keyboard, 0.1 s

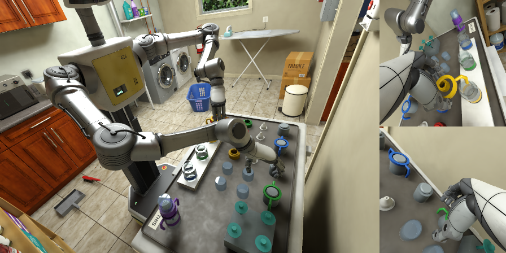R 185 555 416, 0 100 0, 98 0 -18, 73, tips 11 6 134, 25 95 135, 6 95 135, -11 96 131. L 57 483 694, 1 100 -1, 4 1 100, 52, tips 13 -17 134, 25 -86 136, 6 -85 136, -11 -80 131. Base. Camera 658, -10 60 80, 99 16 0

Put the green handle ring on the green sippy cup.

R> d5 f3 s19 e5 x1 L> a8 e2 x14
